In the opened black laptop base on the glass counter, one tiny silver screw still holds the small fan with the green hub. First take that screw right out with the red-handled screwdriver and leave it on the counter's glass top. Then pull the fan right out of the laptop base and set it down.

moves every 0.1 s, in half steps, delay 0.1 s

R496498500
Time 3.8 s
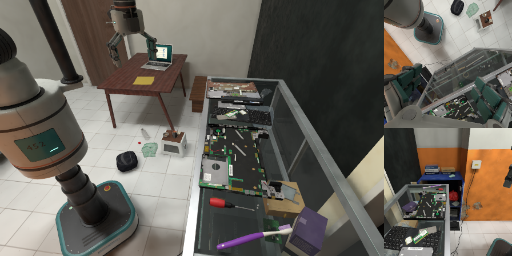C539 R445555413500600500579500561120e343435400

R496502500
R496514502e503518501
R498530501e503536501
R497542499e504544500
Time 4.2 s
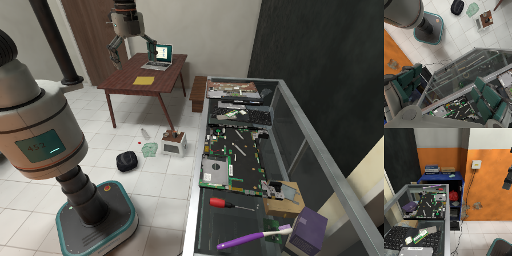C539 R445560413500600500579500561120e344439400

R496550500e510542502
R496544500e507540501
R498534501e502540499
R496534502e500540500
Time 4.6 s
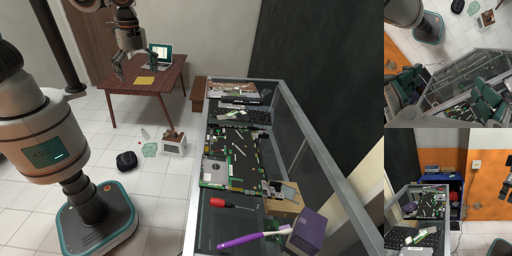C539 R445570413500600500579500561120e344448400

R496536500e503540501
R496534500e500540500
R497524499e495540498
R498510501e496524500
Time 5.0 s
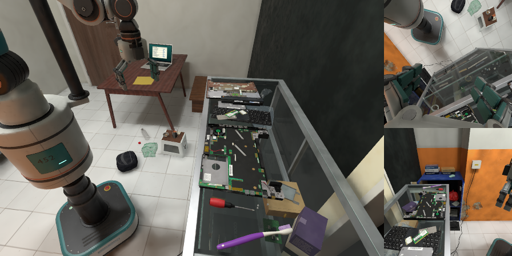C539 R445577413500600500579500561120e344455400

hold
hold
hold
hold
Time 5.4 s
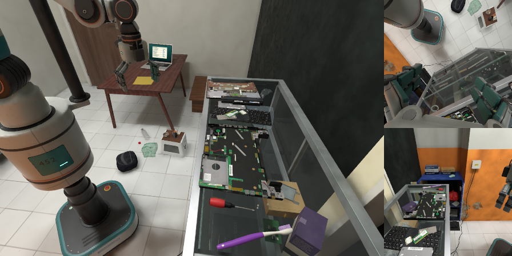C539 R445578413500600500579500561120e343458400

R499498485504508495460
R501500466509520491460
R505500444513532486460
R512500427519544484460
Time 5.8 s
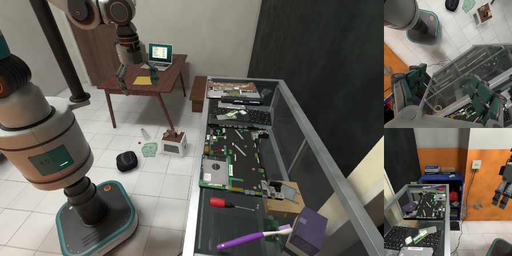C539 R446578408504600505585494552095e341458399

R514502412521552480460
R515502402521556476470
R516502400520558474500
R518502399522558473500
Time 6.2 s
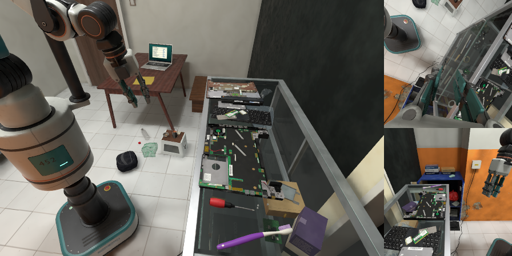C539 R450579387525596516596473512036e337457397

R523502401521558471500
R532504403521558471500
R540504406524556468500
R545504408526554467500
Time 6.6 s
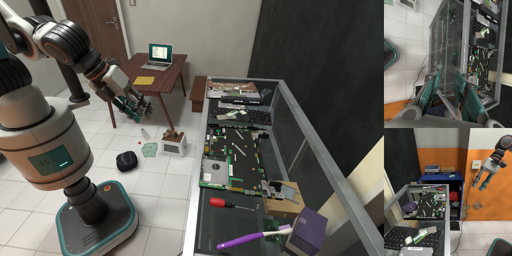C539 R458581363555582515579454459036e342458393

R553506410526552467500
R559506414527550464500
R568506418530548462500
R575506422532546461500
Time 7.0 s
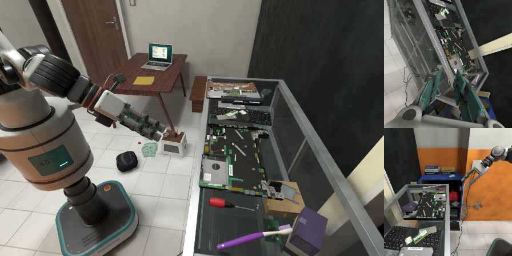C539 R471582343579561505543451424036e357462381

R580508423534542460500
R584508426538540460500
R585508425541538461500
R584510428541536461500
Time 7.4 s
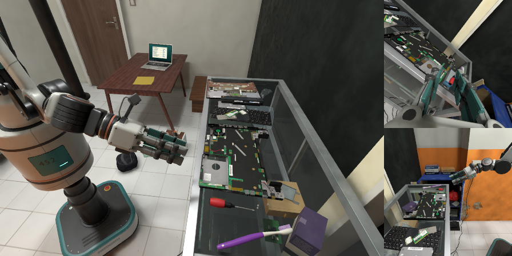C539 R490585326593536492504469405036e378474367

R582514431540534464500
R575520440536528468500
R561534458524520477500
R546546476513510486500
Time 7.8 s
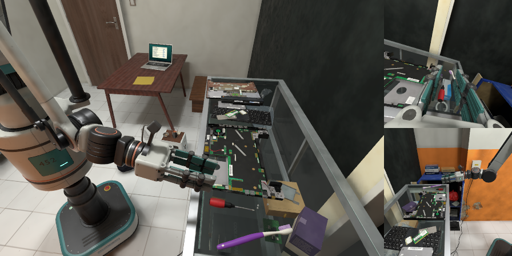C539 R506590312596518479479497402036e394489358

R530540489506504495500
R516528496
R504512500
hold
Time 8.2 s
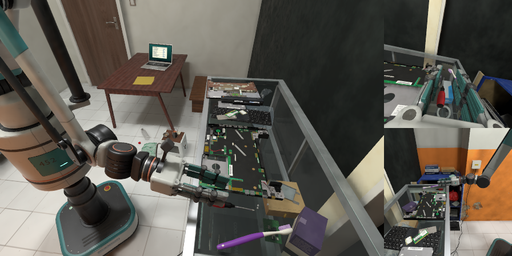C539 R511597310596516477477500403036e400497355

hold
hold
R498498501
R496496502
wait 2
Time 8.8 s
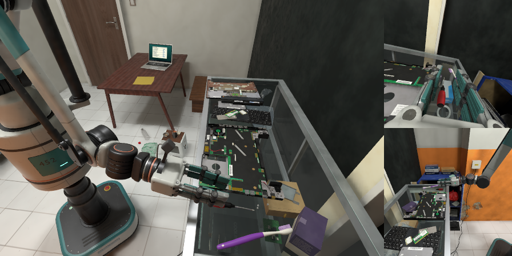C539 R511597310596516477477500403036e400496356

hold
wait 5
R495512503
R493528504502498499500
R493536504
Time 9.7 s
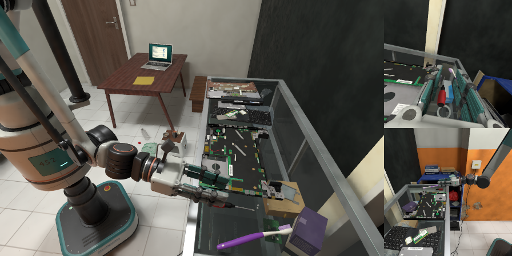C539 R511600311596516478477500403036e402499354

R495536503499498498500
R495532503
R496526500
R497514499
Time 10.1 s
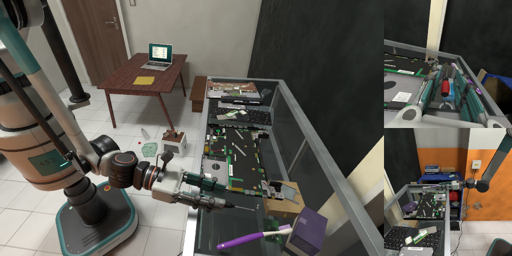C539 R510607311597515479479500402036e405505352

R498504501501500502464
hold
hold
hold
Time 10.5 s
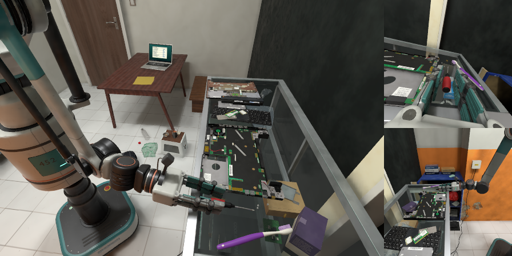C539 R510610311596516479479500402021e406507352

hold
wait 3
R496494500
hold
hold
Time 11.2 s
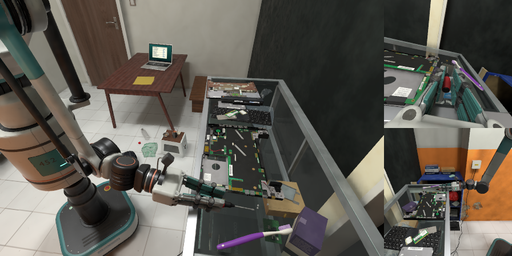C539 R510609311596516479479500402021e406506352

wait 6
R497482499
R496464500
R494442505500498500500
R492428511497494504500
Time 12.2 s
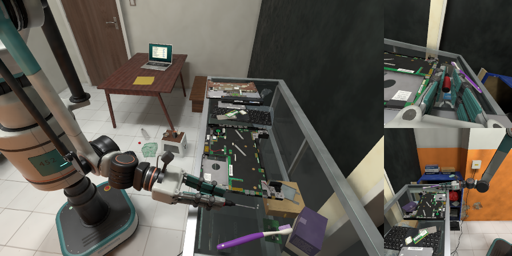C539 R510606311596516479479500402021e404503353

R489430530497486515500
R483438551497476529500
R482444570496468540500
R484450580495464547500
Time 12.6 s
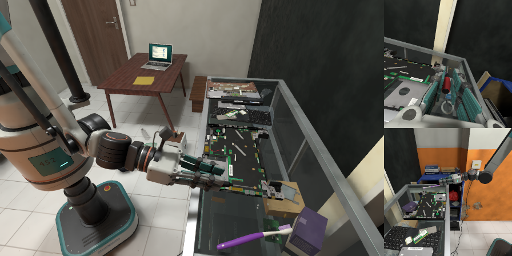C539 R508590319594532492493496400020e388481363

R491456583497466551500
R499458586497468555500
R507458589493468557500
R512460590491470558500
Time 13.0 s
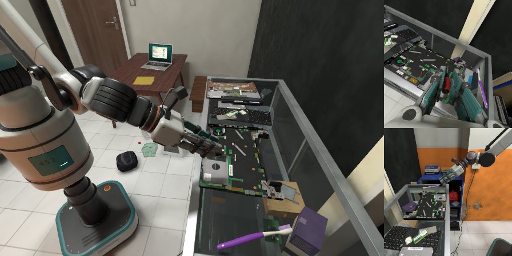C539 R507582336577563511518495402020e378472373

R517466595489472557500
R519470600485474555500
R520476606482478552500
R519484607478480549500
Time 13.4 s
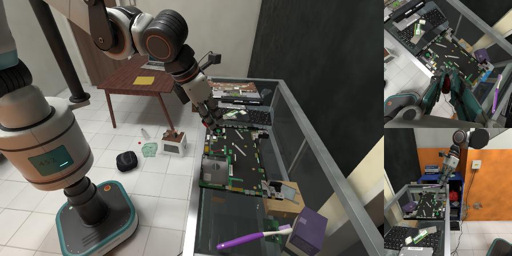C539 R511574360533593515542500409020e385473384

R515496596479484542500
R512510577482488531500
R505530549489492519500
R500544527494496510500
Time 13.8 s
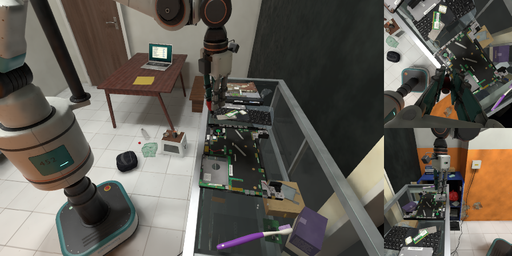C539 R515574377505600503551500414020e395480390

R498542510
R497530504
R498514501
hold
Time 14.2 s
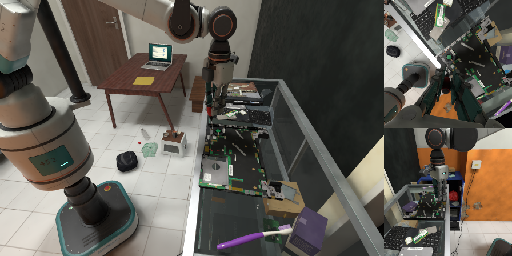C539 R515584381500600500552500415020e400484392

hold
hold
R496496500
hold
hold
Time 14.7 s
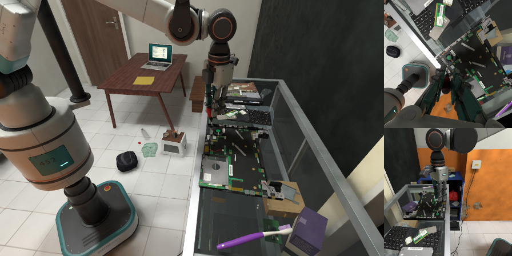C539 R515584381500600501552500415020e400484392

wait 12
R494504501
R492510502497500499500
R494512501
R496510500
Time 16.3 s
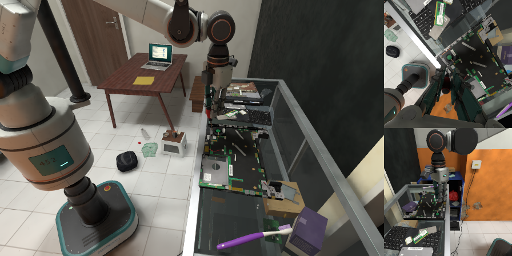C539 R514586381500600500552500415020e400484392

R497508499
R497504499
R496502500500498500500
R496500502500494500500
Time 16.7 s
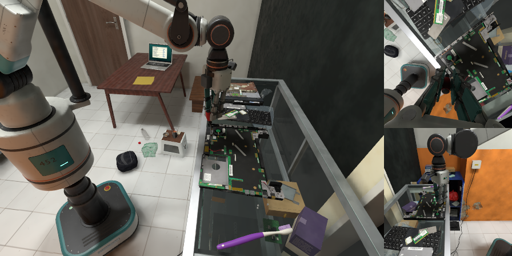C539 R514588381500600499552499415020e401485392

R496502502501482502500
R498502501501468502500
R498502501501448502500
R497502504500428500500
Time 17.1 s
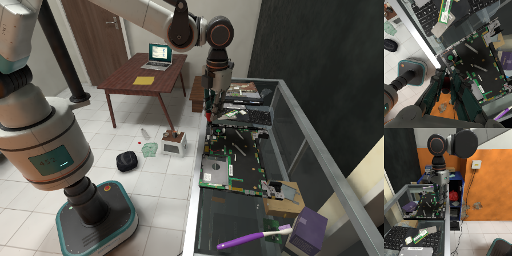C539 R514588381500600499567499426020e401485392

R497502504500410500500
R497502504502398499500
R496502502503394501500
R495502503503392501500
